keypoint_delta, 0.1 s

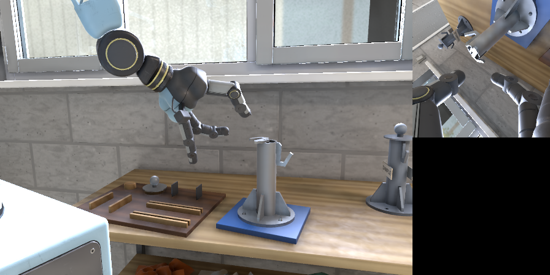R 49 96 723, 75 54 39, -66 65 38, 45, tips 0 -40 176, 30 121 160, 0 28 178, -30 125 157. Camera 340, 0 18 98, 100 2 0

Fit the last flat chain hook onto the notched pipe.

R485514508506482497531480484t500507500i500504497m500497500r500500500
